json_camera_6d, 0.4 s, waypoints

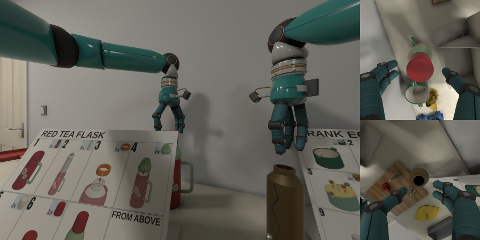R 237 54 269, 0 100 1, 86 0 52, 52, tips 0 -35 146, 12 34 146, -12 34 146. L -37 35 432, 0 100 -1, -59 0 -80, 92, tips 0 55 145, 12 -54 146, -12 -54 146. Base. Head 41 0. Camera 292, 0 -100 0
{"right": {"position": [0.237, 0.054, 0.269], "rotation": [-0.515, -0.005, 0.857, 0.857, -0.002, 0.515], "gripper": 0.052, "thumb": [0.000, -0.035, 0.146], "index": [0.012, 0.034, 0.146], "middle": [-0.012, 0.034, 0.146]}, "left": {"position": [-0.037, 0.035, 0.432], "rotation": [0.805, -0.008, -0.594, -0.594, -0.003, -0.805], "gripper": 0.092, "thumb": [0.000, 0.055, 0.145], "index": [0.012, -0.054, 0.146], "middle": [-0.012, -0.054, 0.146]}, "base": [0.000, 0.000, 0.000], "head": [0.715, 0.001]}

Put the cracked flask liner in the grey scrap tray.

{"right": {"position": [0.237, 0.055, 0.269], "rotation": [-0.516, -0.005, 0.857, 0.857, -0.002, 0.516], "gripper": 0.052, "thumb": [0.000, -0.035, 0.146], "index": [0.012, 0.034, 0.146], "middle": [-0.012, 0.034, 0.146]}, "left": {"position": [-0.058, -0.047, 0.416], "rotation": [0.805, -0.006, -0.594, -0.594, -0.005, -0.805], "gripper": 0.092, "thumb": [0.000, 0.055, 0.145], "index": [0.012, -0.054, 0.146], "middle": [-0.012, -0.054, 0.146]}, "base": [0.000, 0.000, 0.000], "head": [0.715, 0.000]}
